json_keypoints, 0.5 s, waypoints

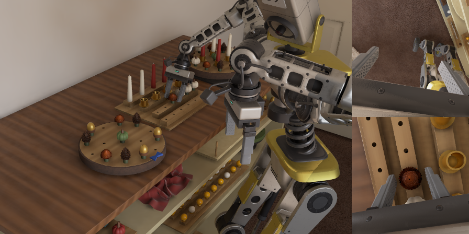R 288 -492 55, 30 30 -91, 71 -70 0, 53. L 296 341 356, 0 0 -100, 0 -100 0, 110. Base. Camera 608 1184 914, -17 -86 -49, -98 18 3
{"right": {"points": [252.1, -528.0, 163.2, 261.9, -466.0, 54.6, 313.8, -517.3, 54.5]}, "left": {"points": [295.8, 340.9, 475.8, 295.8, 275.9, 355.8, 295.8, 405.9, 355.8]}, "base": [0.0, 0.0, 0.000]}

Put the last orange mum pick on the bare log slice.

{"right": {"points": [252.2, -528.1, 161.7, 276.4, -480.3, 53.0, 299.8, -503.5, 53.0]}, "left": {"points": [295.6, 341.1, 475.7, 295.6, 276.1, 355.7, 295.6, 406.1, 355.8]}}
